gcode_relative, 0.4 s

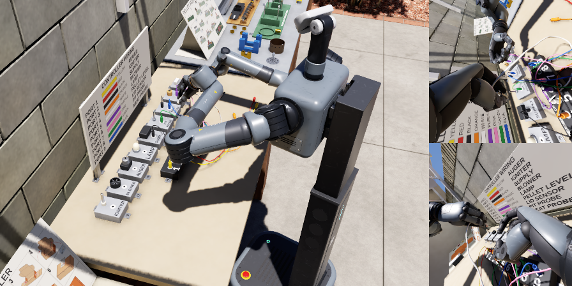R 560 -74 204, -51 84 -19, 83 53 15, 10, tips 18 28 108, 26 65 109, 6 44 75, -13 41 66. L 553 46 241, 44 29 -85, -52 85 2, 4, tips 17 -35 123, 24 -56 124, 6 -55 124, -14 -43 56. Base. Camera -343 1288 1361, 38 -64 -66, -85 -53 3

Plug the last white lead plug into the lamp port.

T1 G91 G1 X-22.9 Y-74.7 Z-11.6 A-14.1 B-3.5 C-6.1 S10.7
T2 G91 G1 X20.7 Y47.8 Z-10.1 A-5.0 B7.0 C-6.1 S0.0
T2 M100 (thumb) 0.3 -3.5 -1.0
T2 M100 (index) -0.6 2.0 -0.6
T2 M100 (middle) 0.0 2.0 -1.5
